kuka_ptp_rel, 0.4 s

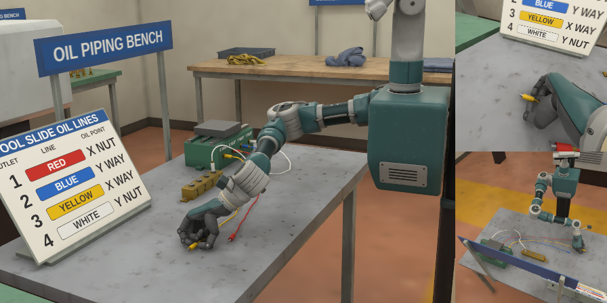R joints 80 -1 -102 94 -147 68 -55, 490 272 -4, 4 47 -88, 100 -8 1, 8, tips 18 31 106, 18 64 108, 7 43 74, -10 40 66, -21 39 59. Torso joints 586. Base. Camera -113 1278 619, 42 -85 -31, -90 -43 -5

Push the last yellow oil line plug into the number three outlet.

GRIP(0.4)
SET_thumb({thumb_x 0.5, thumb_y 4.5, thumb_z -0.6})
SET_index({index_x 1.8, index_y -7.7, index_z -0.5})
